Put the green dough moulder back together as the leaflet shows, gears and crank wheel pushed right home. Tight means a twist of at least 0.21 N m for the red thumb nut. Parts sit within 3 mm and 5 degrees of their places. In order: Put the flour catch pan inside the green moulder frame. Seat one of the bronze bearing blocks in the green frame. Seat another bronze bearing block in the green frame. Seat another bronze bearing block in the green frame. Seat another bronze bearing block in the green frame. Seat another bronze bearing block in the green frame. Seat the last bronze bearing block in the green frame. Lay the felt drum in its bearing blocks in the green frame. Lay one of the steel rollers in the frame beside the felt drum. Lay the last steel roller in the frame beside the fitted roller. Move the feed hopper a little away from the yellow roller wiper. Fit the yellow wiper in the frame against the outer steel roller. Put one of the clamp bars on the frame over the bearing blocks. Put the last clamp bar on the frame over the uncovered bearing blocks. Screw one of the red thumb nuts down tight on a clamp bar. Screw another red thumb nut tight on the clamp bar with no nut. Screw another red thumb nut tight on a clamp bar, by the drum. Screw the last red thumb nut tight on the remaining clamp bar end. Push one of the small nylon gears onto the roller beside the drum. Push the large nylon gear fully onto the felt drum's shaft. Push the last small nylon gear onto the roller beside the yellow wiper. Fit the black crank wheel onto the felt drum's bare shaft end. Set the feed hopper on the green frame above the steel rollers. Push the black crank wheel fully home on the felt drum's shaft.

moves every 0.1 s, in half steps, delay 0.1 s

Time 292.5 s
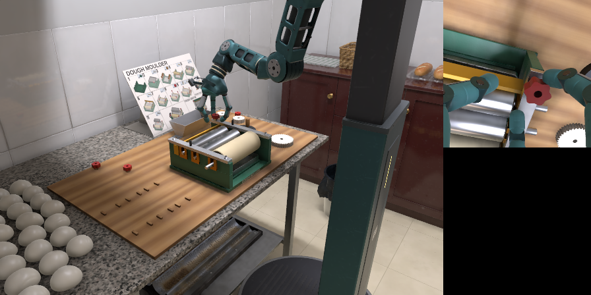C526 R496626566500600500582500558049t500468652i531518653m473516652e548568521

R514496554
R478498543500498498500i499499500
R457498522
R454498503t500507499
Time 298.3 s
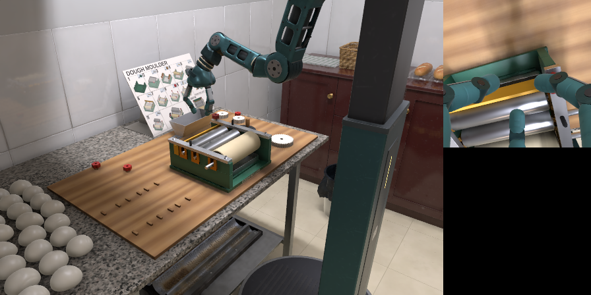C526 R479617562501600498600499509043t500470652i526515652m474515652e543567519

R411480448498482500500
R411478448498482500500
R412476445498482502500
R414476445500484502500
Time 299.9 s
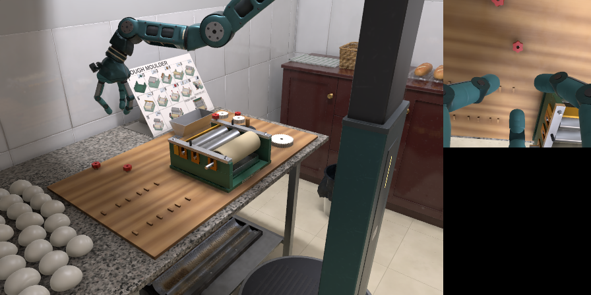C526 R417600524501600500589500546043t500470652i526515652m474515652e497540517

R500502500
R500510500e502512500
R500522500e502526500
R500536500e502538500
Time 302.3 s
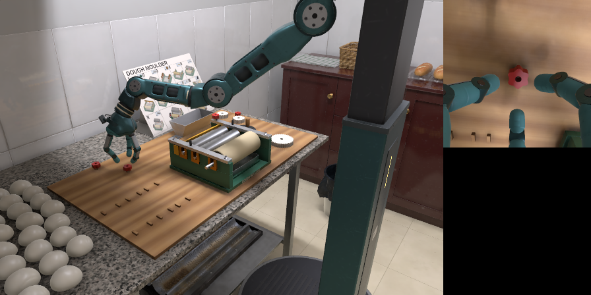C526 R417644524500600500589500545043t500470652i526515652m474515652e497585517

R498518502502502500500
R497526505502504500500
R497530505
R498528502500502502500
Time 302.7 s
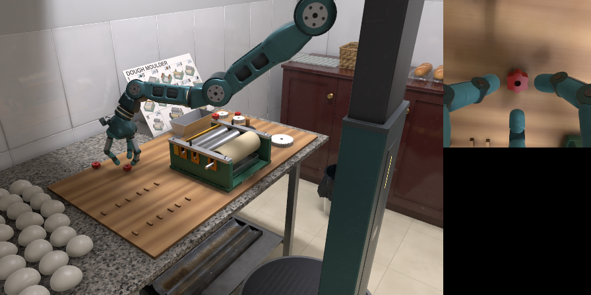C526 R417648524501600500590499544043t500470652i526515652m474515652e496583518

R500526502
R502520500
R500514500
hold
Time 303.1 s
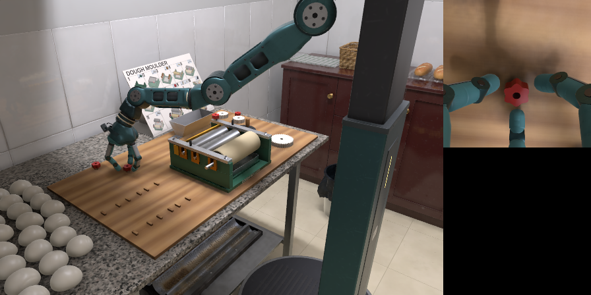C526 R417653525500600500590500543043t500470652i526515652m474515652e496583518

hold
hold
hold
Rt500504500i496498500m504498500
hold
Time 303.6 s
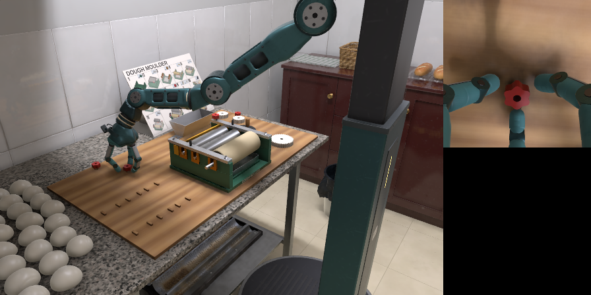C526 R416654525500600500590500543042t500471652i525515653m475515652e496583518

Rt500504500i496497500m504498500
Rt500504500i496497500m504498500
Rt500504500i496497500m504498500
Rt500504500i496497500m504498500
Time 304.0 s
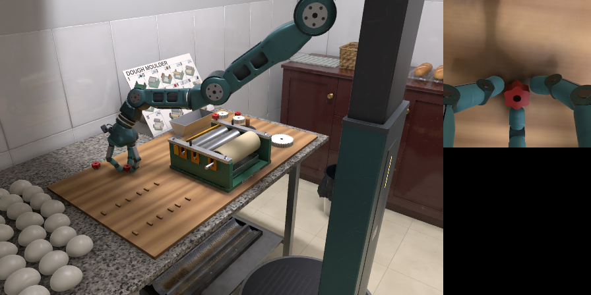C526 R416654525500600500590500543030t500476652i520512653m480512652e496583518

Rt500504500i495497500m504497500
Rt500499500i499499499m501500499
Rt500504498i493496496m507496496
Rt500510496i487493493m513493493
Rt500513494i484491491m516491491
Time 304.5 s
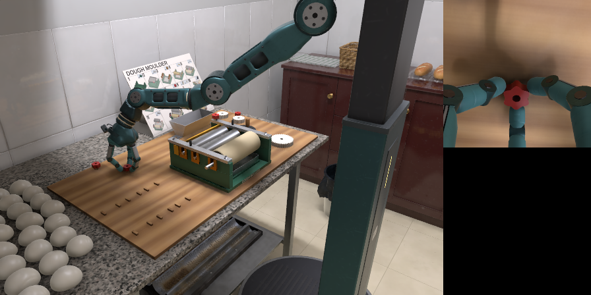C526 R416654525500600500590500543026t500478652i518510652m482510652e496583518

Rm515491493
R500496500i485491492
R500490500
R500482500
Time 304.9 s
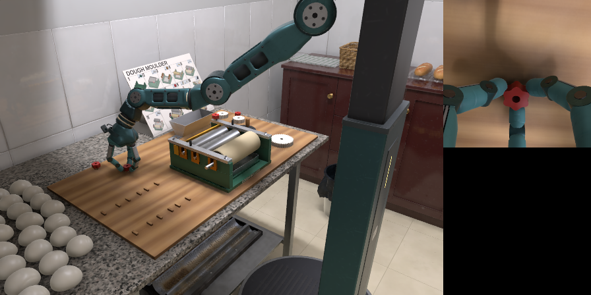C526 R416653525500600500590500543024t500479652i517510652m483510652e496583518

R500474500
R500470500
R500474500
R500482500
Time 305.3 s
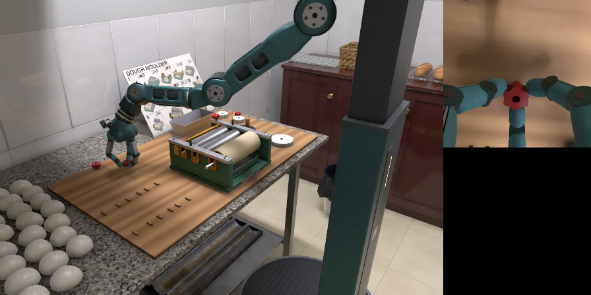C526 R416648524500600500590500543024t500479652i517510652m483510652e497584517

hold
hold
hold
R500496500
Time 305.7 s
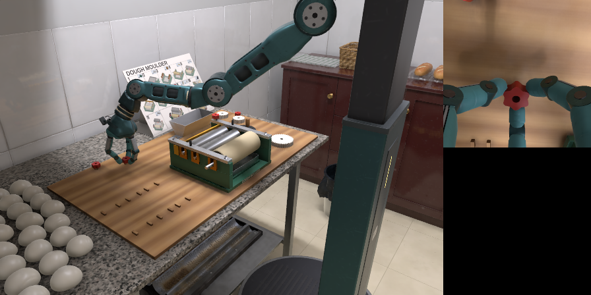C526 R416646525500600500590500543024t500479652i517510652m483510652e497584517

R500488500e500488500
R500478500e500474500
R500464500e500462500
R502456500e500458500
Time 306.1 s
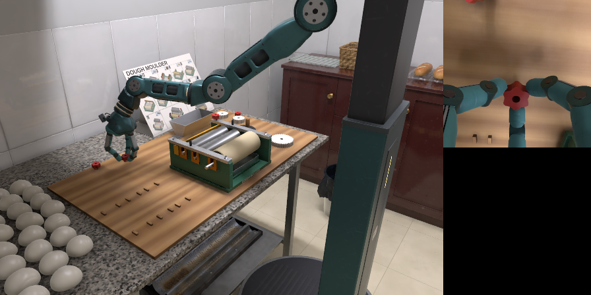C526 R416643525500600500590500543024t500479652i517510652m483510652e497582517

R502446500e500456500
R500444500e500456500
R500452500e500456500
R500458500t500512495i486491493m514490492e500456500
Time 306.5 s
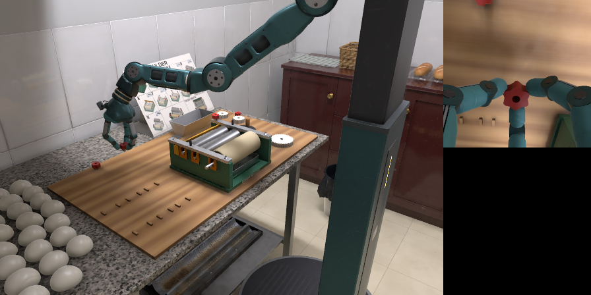C526 R416632524500600500590500543024t500479652i517510652m483510652e497573517

R500458500e500456500
R500456500e500456500
R502456500i486490493m514490493e500456500
R500454500i486490493m514490493e500454500
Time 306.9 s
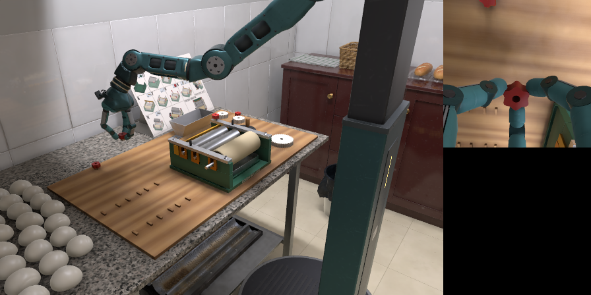C526 R416621524500600500590500543024t500479652i517510652m483510652e497561517

R500456500i486490493m514490493e500456500
R500458500i486490493m514490492e500458500
R500460500i486490493m514490492e500458500
R500460502i486490492m514490492e500458500
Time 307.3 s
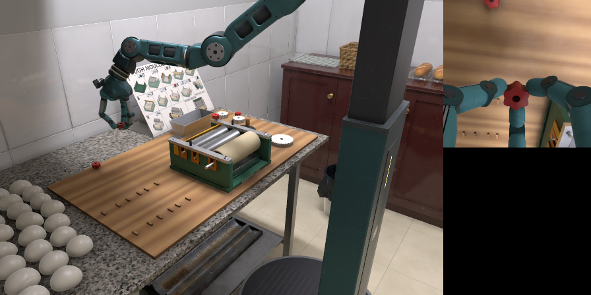C526 R416612524500600500590500543024t500478652i517510652m483510652e497552517

R500458500i486490492m514490492e500458500
R500458500i486490492m514490492e500458500
R500464500i486490492m514490492e500458500
R500476500i486490492m514490492e500462500
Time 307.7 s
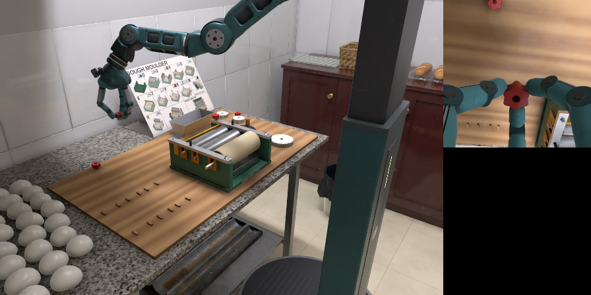C526 R416604525500600500590500543024t500478652i517510652m483510652e497545517

R500488500i486490492m514490492
Ri486490492m514490492
Ri486490492m514490492
Ri486490492m514490492
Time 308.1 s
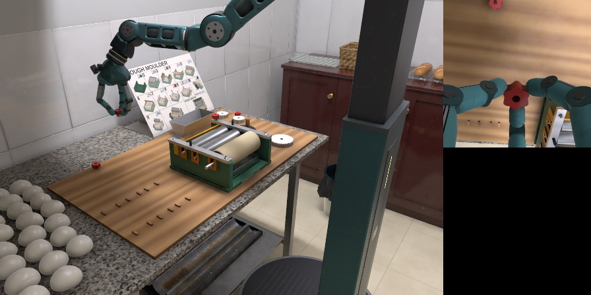C526 R416602525500600500590500543024t500478652i517510652m483510652e497540517

Ri486490492m514490492
Ri486490492m514490492
R506502497500488500500i487490492m514490492
R511506496500472500500i487490492m514490492
R521512492500456500500i487490492m514489492
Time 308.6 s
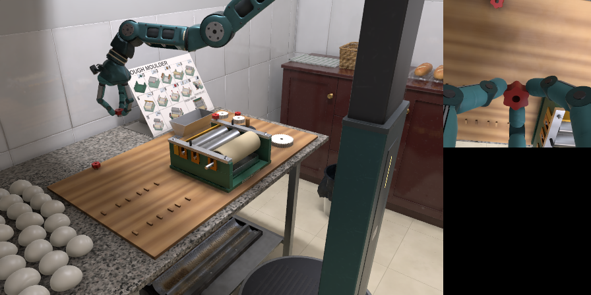C526 R417603524500600501587500549024t500478652i517510652m483510652e497540518

R526516489500442502500i487490492m514489492
R530520486502432502500i487490492m513489492
R532520486502428502500i487489492m513489492
R534520487502428502500i487489493m513489492
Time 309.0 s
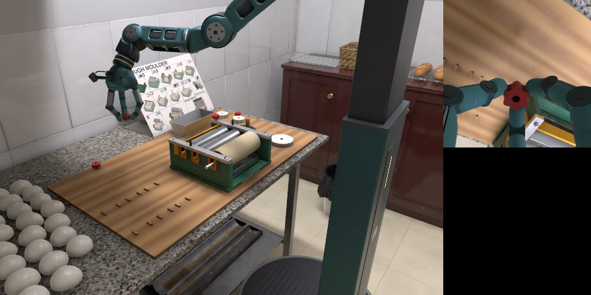C526 R423606522498600502558500581024t500478652i517510652m483510652e498541519

R536520487502426500500i487489493m513489492
R536520487502426500500i487489493m513489492
R534518487502426500500i487489492m513489492
R537520489502428500500i487489492m513489492
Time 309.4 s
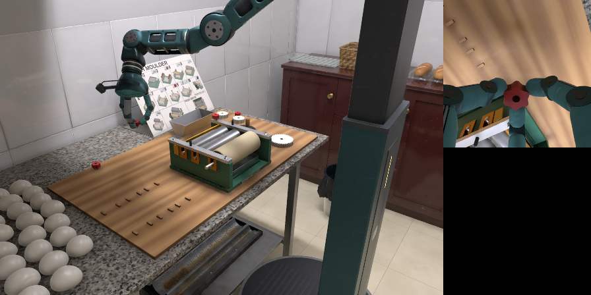C526 R430611519496600502508498600024t500478652i517510652m483510652e497540519

R537520489502428502500i487489492m513489492
R535520489504428501500i487489493m513489493
R532520488504426499500i487489493m513489493
R532520488504426499500i487489493m513489493
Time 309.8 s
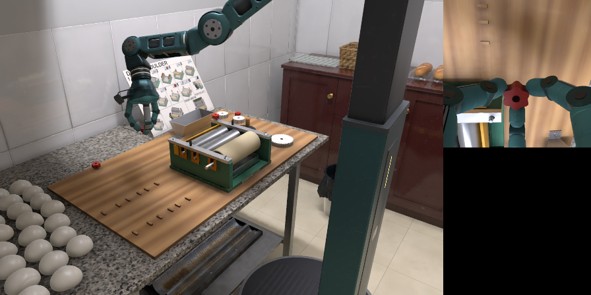C526 R438615517494600502455495589024t500478652i517510652m483510652e495539518

R531520490504426499500t500513494i487489492m513489492
R529522490504428499500i487489492m513489492
R525520491504428501500i487489492m513489492
R525520491504426501500i487489492m513489492
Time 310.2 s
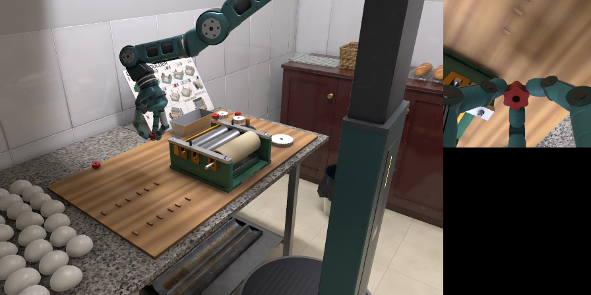C526 R445621514493600501412493547024t500479652i517510652m483510652e494539513

R523518492506426499500i487489493m513489493
R520518490506428499500i487489493m513489492
R517516491506432499500i487489493m513489492
R515514493504444499500i487488492m513489492
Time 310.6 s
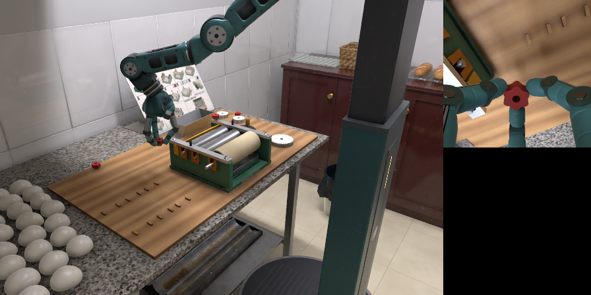C526 R449625513492600501400492496024t500479652i517510652m483510652e497543507

R511508494502458500500i487488492m513489492
R507504497502476500500i487488492m513489492
R502502500i487488492m513489492
Ri487488492m513489492
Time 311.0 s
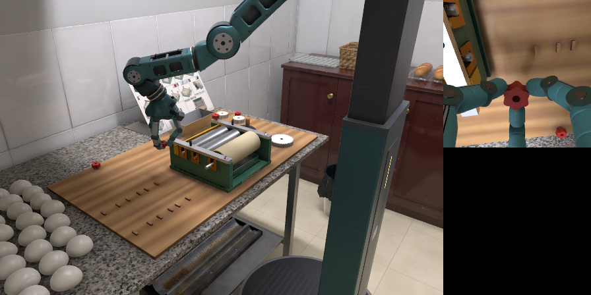C526 R451626512493600500403493475024t500479652i517510652m483510652e500546505

Ri488488492m513489492
Ri488488492m513489492
Ri488488493m513489492
R502500498500494500500i488488493m512489492
R506500497502480500500i488488493m512489492
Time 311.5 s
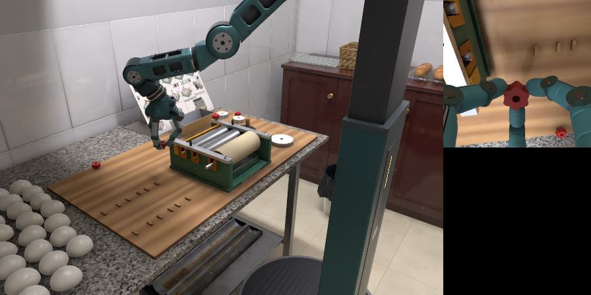C526 R450626512493600501403493476024t500479652i517510652m483510652e500545505

R511502494504464499500i488488493m512489493
R518502488504446499500i488488493m512489493
R523500483504434497500i488488493m512489493
R529496482504428497500i488488493m512489493
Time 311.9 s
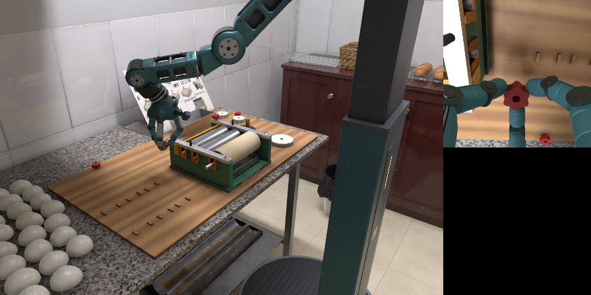C526 R453626510493600500416494447024t500479652i517510652m483510652e507552501

R531494480504426499500i488488493m512489493
R537492479504426497500i488488493m512489493
R541490480506424497500i488488493m512489493
R545488479504424497500i488488493m512489493
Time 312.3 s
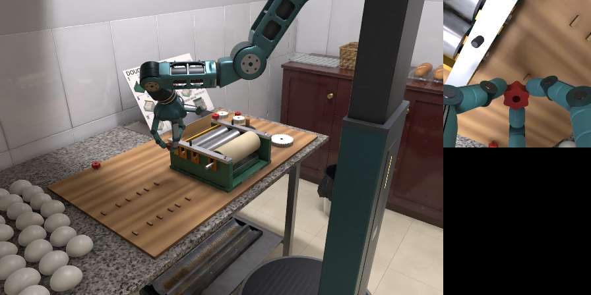C526 R459625506495600500450497414024t500479652i517510652m483510652e518559498

R547490479504426497500i488488493m512489493
R551490480502426498500i488488493m512489493
R554490482502424498500i488488493m512489493
R556492483502424500500i488488493m512489493
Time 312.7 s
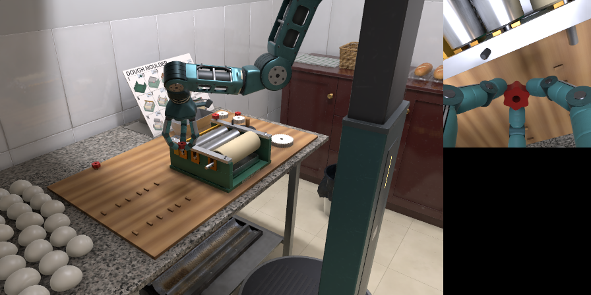C526 R469622502497600500502500400024t500479652i517510652m483510652e536567498

R558494483502426500500i488488493m512489493
R560494483502426498500t500514494i488488493m512489493
R560496483502426498500i488488493m512489493
R562498482502424498500i488488493m512489493
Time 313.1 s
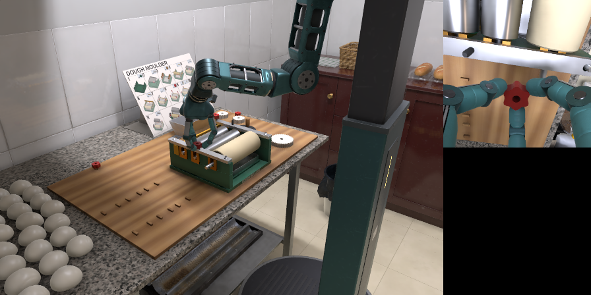C526 R481621498498600500555501417024t500479652i517510652m483510652e555570502

R562498482500426498500t500513494i488488493m512489493
R562498482500430498500i488488493m512489493
R556500483500436498500i488488493m512489493
R544500486500448500500i488488493m512489493
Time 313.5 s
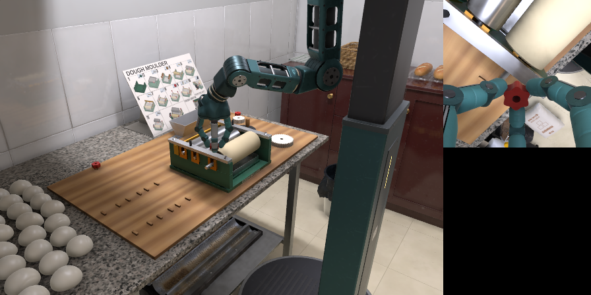C526 R496620494500600501593501463024t500479652i517510652m483510652e576569509

R531500490500466500500i488488493m512489493
R515500495500484498500i488488493m512489493
Ri488488493m512489493
R498500500498500500500i488488493m512489493
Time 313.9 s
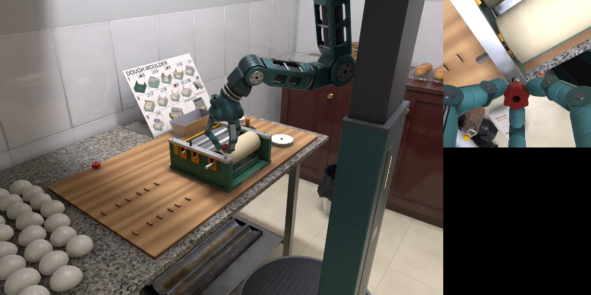C526 R501620492500600501599500484024t500479652i517510652m483510652e581567510

Ri488488493m512489494
Ri488488493m511489494
R500502500t500514494i488488493m512488493
R500504500i488488493m512488493
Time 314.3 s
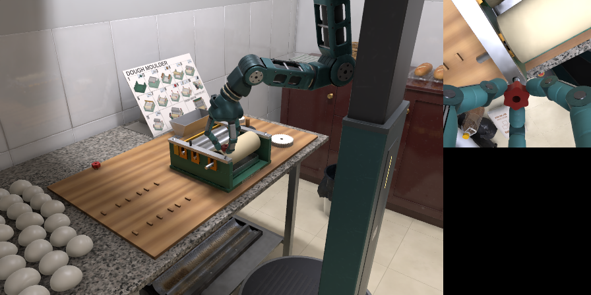C526 R501620492500600500599500484024t500479652i517510652m482510652e581567510

R500506500i488488493m512488493
R500508502t500513494i488488493m512488493
R500510502i488488493m512488493
R500510500i488488493m512488493
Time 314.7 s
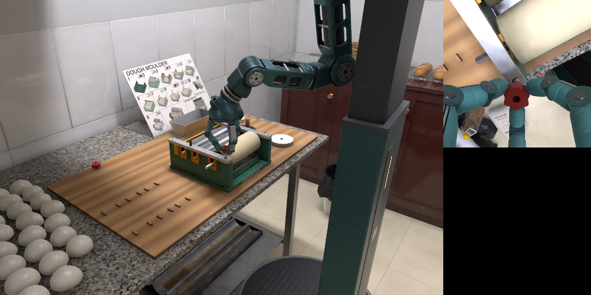C526 R501621492500600500599500484024t500479652i517510652m482510652e581567510

R500510500i488488493m512488493
R500508500i488488493m512488493
R500508500i488488493m512488493
R500508500i488488493m512488493
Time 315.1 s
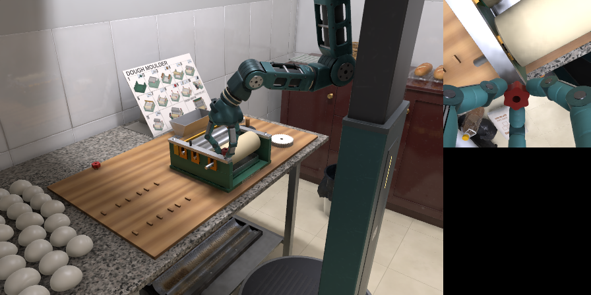C526 R501623492500600500599500484024t500479652i517510652m482510652e581567510

R500506500500514500500i488488493m512488493
R500500500500500500500i488488493m512488493
Ri488488493m512488493
Ri488488493m512488493
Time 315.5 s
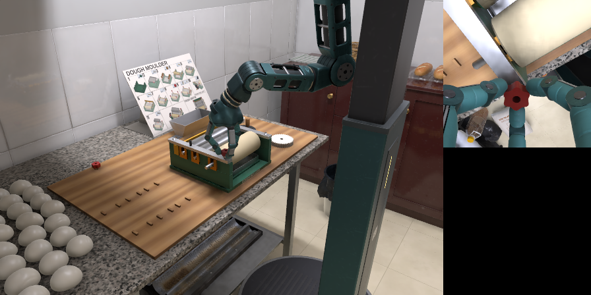C526 R501624492500600500599500483024t500479651i517510652m482510652e581567510

Ri488488493m512488493
Ri488488493m512488493
Ri488488493m512488493
R500500500500504500500i489488493m512488493
R500500500500534500500i489488493m512488493
R500500500500570500500i489488493m512488493
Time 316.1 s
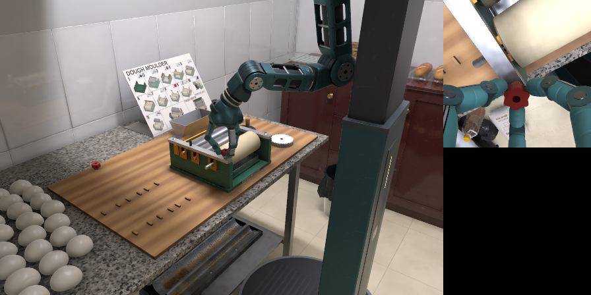C526 R501624492500600500598500480024t500479651i517510652m482510652e581567510

R500500500500590500500i489488493m512488493
R500498500500592500500i489488493m512488493
R500494500500562500500i489488493m512488493
R500492500i489488493m512488493
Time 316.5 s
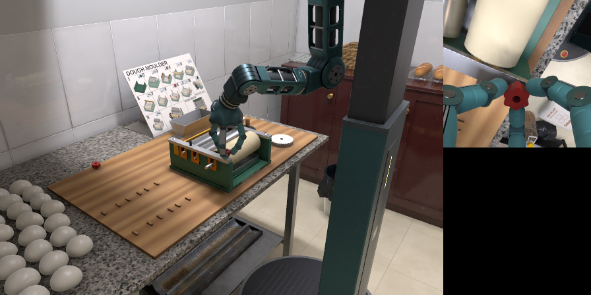C526 R501624492499600500568500427024t500479651i517510652m482510652e573569510

R500492500i489488493m512488493
Rt500514493i489488493m512488492
Ri489488493m512488492
Ri489488493m512488492
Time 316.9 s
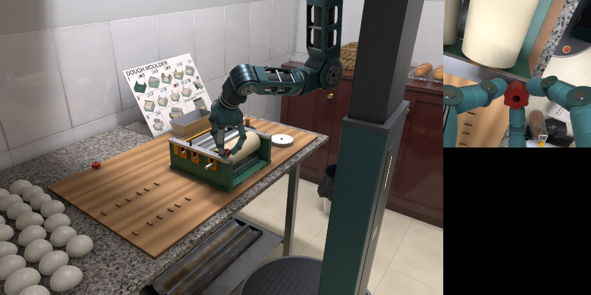C526 R501624492500600500565500424024t500479651i517510652m482510652e572569509

Ri489488493m512488492
R500492500i489488493m512488492
R498492500t500511495i490491495m510490494
R484492499t500504498i496496498m504496498
R469492496t500499500i500500499m499500500
R476492478500498500500t500497501i499499499
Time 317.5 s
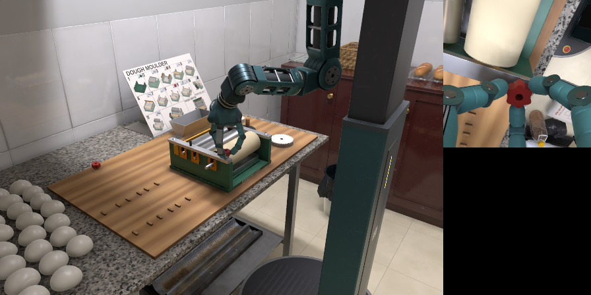C526 R499623492500600500565500424027t500481650i525514655m484509651e569570507

R496498460t500495501i495497497m496502501
R522500465500496500500t500496500i493496497m496502500
R547502491t500494500i499499498m494504500
R551502523500498500500t500492501i505503500m492505501
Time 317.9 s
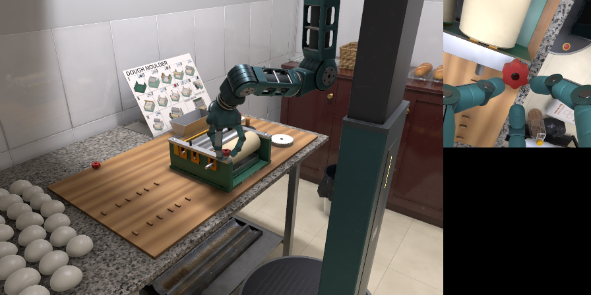C526 R500622486499600500567501426032t500474652i521512652m480512652e568570508

R549504552t500496500i506503500
R524504561499500496500m496502500
R488500553500498498500t500503499
R457500531500498500500t500502500
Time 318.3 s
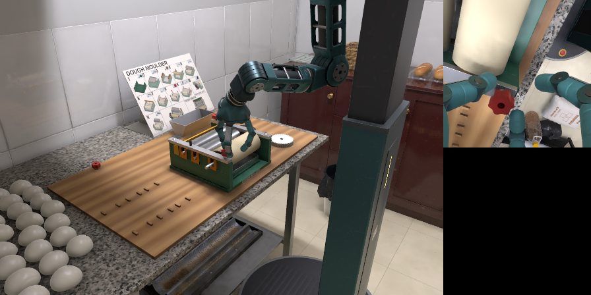C526 R506623496500600499568499427050t500467652i527516652m469518653e577568511

R438502506
R442504483502500500500m509495498
R462502460502498500500m507496499
R496498448m502499500
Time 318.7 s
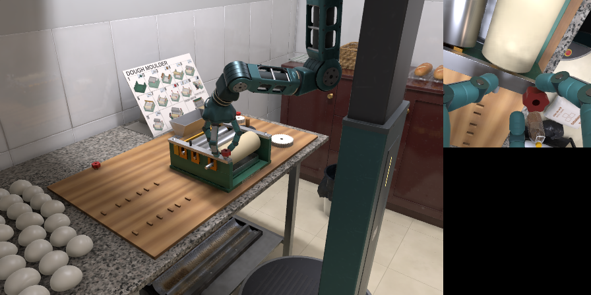C526 R495623494501600501569500428049t500468653i531518653m473516652e568570506

R524498443498498502500
R543500459i492495499m499501500
R555502488500498500500i493496499
R549502521i498499500
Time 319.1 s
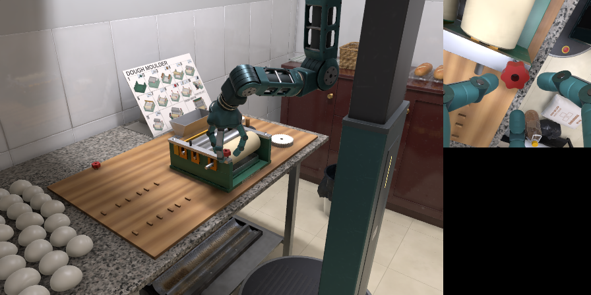C526 R501623486499600501570501429047t500468653i528516653m473516652e568570508

R538502550499498496500
R518502564t500508498
R488500553498498500500t500507498
R459500528t500502500
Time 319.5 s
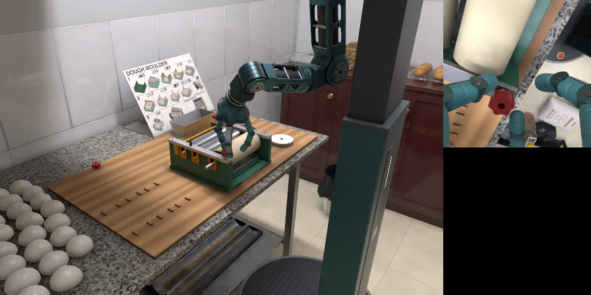C526 R506623496500600500571500430046t500468652i527515653m472516652e577568512

R438500506t500499501
R439502481502500500500m508495499
R460502461502498500500t500499500m508496499
R495500450m502499500
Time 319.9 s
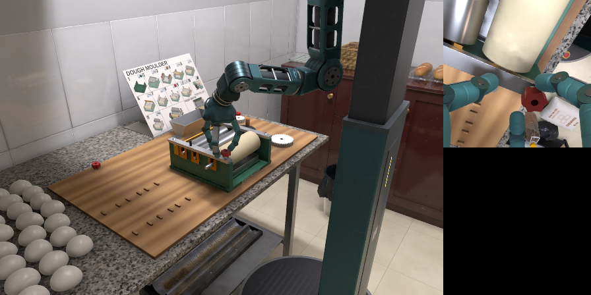C526 R495623494501600501573500431049t500468653i530518653m473516653e569570507

R524498445498498502500i497498499
R545498457i492495498
R554500486i492496498
R547502522500498498500i498499500
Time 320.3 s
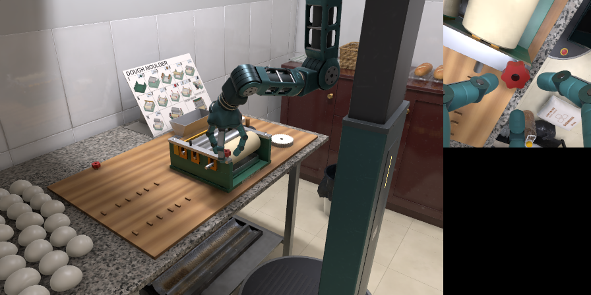C526 R502623486499600501573501432046t500468653i528516652m473515653e569570509

R536504550
R518504564499498496500t500508498i501501500
R488500555t500508498
R459498530t500502500
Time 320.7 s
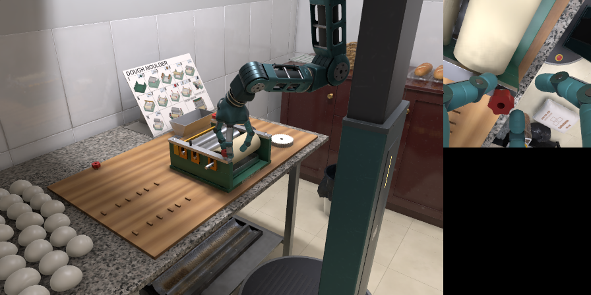C526 R506623497501600499575499434047t500469652i527516652m470517653e578568511

R440500503502498502500m502499499
R439502479t500499500m508495498
R458502461t500499500m508495498
R495500450500498502500m502499499
